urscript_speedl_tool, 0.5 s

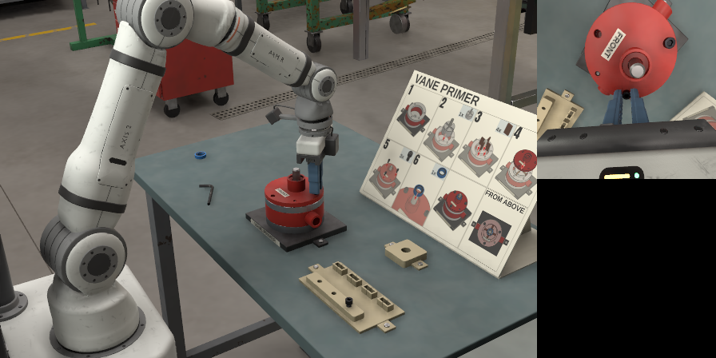R 67 677 1313, 0 100 0, 31 0 95, 12. Camera 1632, -2 45 89, 100 4 0

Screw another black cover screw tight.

speedl(in_tool([-0.002, 0.001, 0.001, 0.01, -0.01, 2.09]), a=5)
rq_move(254)
